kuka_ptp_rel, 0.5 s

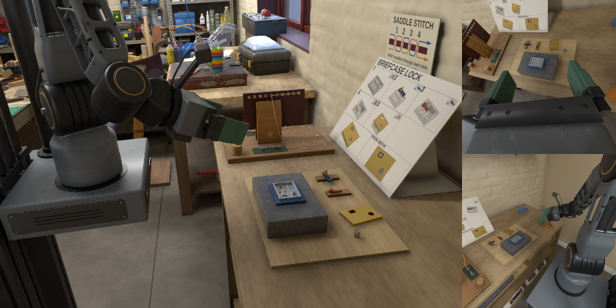R joints 61 -1 142 80 64 48, 349 -182 284, 85 29 -44, 29 -95 -7, 94. Torso joints 547. Base. Camera 268 -789 507, 13 90 -42, 98 -17 -5

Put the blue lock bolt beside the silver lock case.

PTP_REL {A1 -21.49, A2 11.65, A3 -9.61, A4 0.76, A5 -15.22, A6 1.75}
